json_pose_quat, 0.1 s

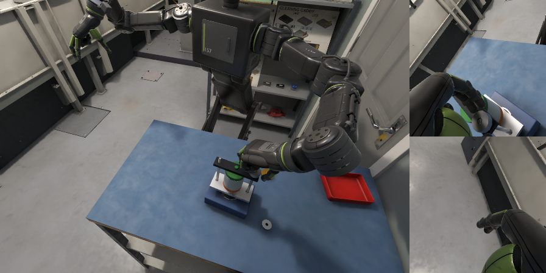R 437 -375 271, -1 0 -100, 92 -39 -1, 96, tips 15 -12 123, 24 105 124, 6 106 125, -10 40 66, -21 39 60. L 513 383 200, 0 0 -100, 21 98 0, 37, tips 15 -21 124, 24 -72 126, 6 -73 126, -10 -40 66, -21 -39 60. Base. Camera 829 422 639, -57 -37 -74, -57 82 2
{"right": {"position": [0.437, -0.375, 0.271], "rotation": [0.003, -0.834, -0.552, 0.003], "gripper": 0.096, "thumb": [0.015, -0.012, 0.123], "index": [0.024, 0.105, 0.124], "middle": [0.006, 0.106, 0.125], "ring": [-0.010, 0.040, 0.066], "little": [-0.021, 0.039, 0.060]}, "left": {"position": [0.513, 0.383, 0.200], "rotation": [0.000, 0.104, 0.995, -0.002], "gripper": 0.037, "thumb": [0.015, -0.021, 0.124], "index": [0.024, -0.072, 0.126], "middle": [0.006, -0.073, 0.126], "ring": [-0.010, -0.040, 0.066], "little": [-0.021, -0.039, 0.060]}, "base": [0.000, 0.000, 0.000]}

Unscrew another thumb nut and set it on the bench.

{"right": {"position": [0.438, -0.375, 0.271], "rotation": [0.003, -0.833, -0.553, 0.003], "index": [0.023, 0.106, 0.124], "little": [-0.021, 0.038, 0.060]}, "left": {"position": [0.514, 0.383, 0.199], "rotation": [-0.001, 0.104, 0.995, -0.001], "thumb": [0.015, -0.020, 0.124], "ring": [-0.010, -0.040, 0.065]}}
